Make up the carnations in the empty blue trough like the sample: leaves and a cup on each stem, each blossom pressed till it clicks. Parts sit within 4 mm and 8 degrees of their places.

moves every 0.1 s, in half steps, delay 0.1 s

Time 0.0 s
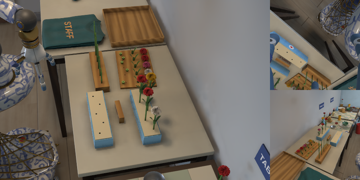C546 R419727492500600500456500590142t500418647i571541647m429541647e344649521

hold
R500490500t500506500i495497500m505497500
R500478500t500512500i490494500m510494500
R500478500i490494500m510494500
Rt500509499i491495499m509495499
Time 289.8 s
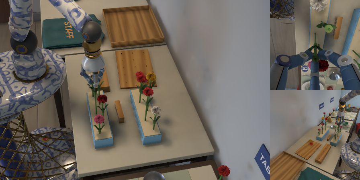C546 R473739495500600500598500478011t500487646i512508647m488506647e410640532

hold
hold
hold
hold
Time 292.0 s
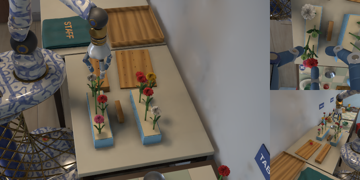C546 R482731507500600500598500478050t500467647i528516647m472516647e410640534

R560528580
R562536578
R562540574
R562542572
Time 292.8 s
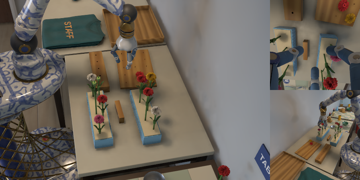C546 R508748539499600500598501478051t500466647i529517647m471516647e436649545

R562556560
R564558558500502498500
R564562554
R564566552
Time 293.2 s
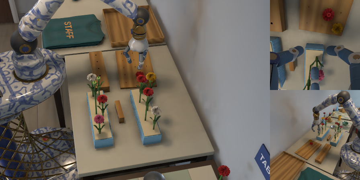C546 R521761552499600499597501477051t500466647i529517647m471516647e450660552

R562570546
R560574540
R550572530
R538566520
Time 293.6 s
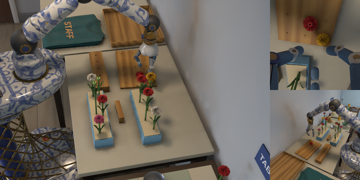C546 R532774561499600500597501477051t500466647i529517647m471516647e460672556

R522554508
R508540500
R500522498
hold
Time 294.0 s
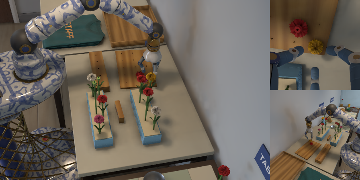C546 R536785563499600500597501477051t500466647i529517647m471516647e466681557

hold
hold
hold
R502514500500498498500
R502530500t500503500i498499500m502499500
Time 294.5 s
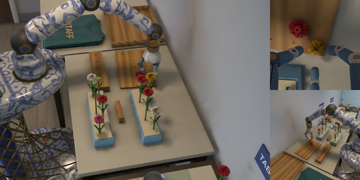C546 R536785563500600500597500477051t500466647i529517647m471516647e466682557

R500540500t500504499i495497499m504497499
R500538500t500502500i498499500m502499500
R500530500t500503499i496498499m504498499
R500520500t500502500i498499500m502499500
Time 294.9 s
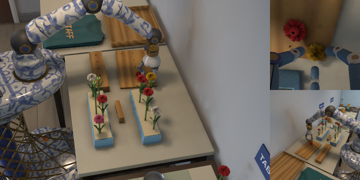C546 R536793563500600500597500478045t500469646i526515646m474515646e468685558

R500510500t500504500i496498500m504498500
R500504500t500504501
R500502500t500504500i496498500m503498500
Rt500501500i499499500m501499500
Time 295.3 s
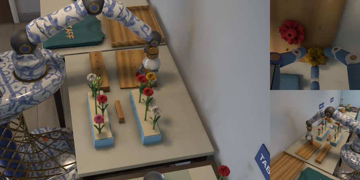C546 R536796563500600500597500478039t500473647i524514647m477513646e469687558

Rt500503498i495497498m505497498
Rt500504498i494496497m506497497
R500498500t500505498i493496497m507496497
R498482500i494496498m506496498
R494462498
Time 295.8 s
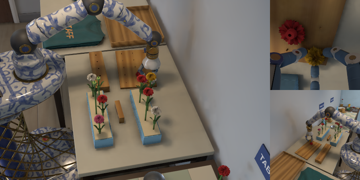C546 R536795563500600500597500478036t500473646i522513646m478513646e468686558

R478444494t500505499
R462432488
R448424478
R438422468
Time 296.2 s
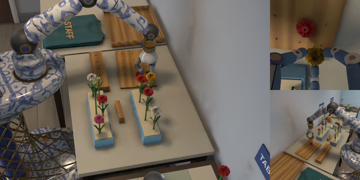C546 R529781560501600500598499478036t500474646i522513646m478513646e460673556

R432422462
R432424456
R432426450
R434428444
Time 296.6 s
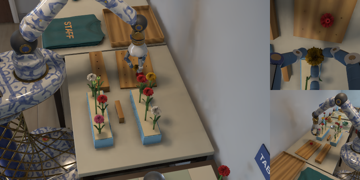C546 R515765551502600500598499478035t500474646i522513646m478512646e446657551

R436432442
R438434438
R440434434
R440436432500502502500
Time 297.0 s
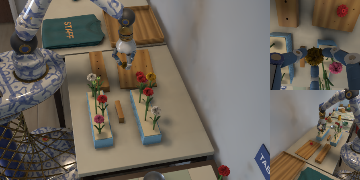C546 R503752540502600500598499478035t500474646i522512646m478512646e434648545

R442438428
R444440426500500504500
R446442422
R446444420
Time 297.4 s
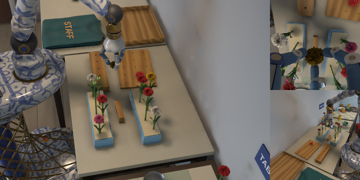C546 R491739524501600501597499478035t500474646i522512646m478512646e419642538

R448446418
R450448416i494498498m506498498
R456452414
R460458418
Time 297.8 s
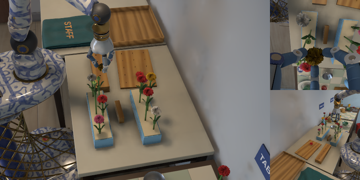C546 R480727507501600501597500478035t500474646i522513646m478512646e408639534

R468472432
R478486448
R488506470
R496520488
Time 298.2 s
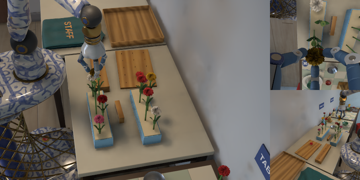C546 R474723493500600501597500478035t500474646i522513646m478513646e405639532

R500518498
hold
R500500500i495496498
hold
hold
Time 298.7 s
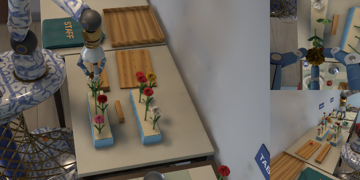C546 R474725493500600500597500478035t500474646i522513646m478513646e406639532

R500508506
R498516510
R498518512
R498516510
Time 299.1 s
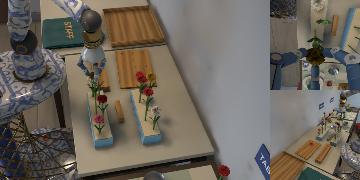C546 R474727494500600500597500478035t500474646i522513646m478513646e406639532

R498512508
R498508506
hold
hold
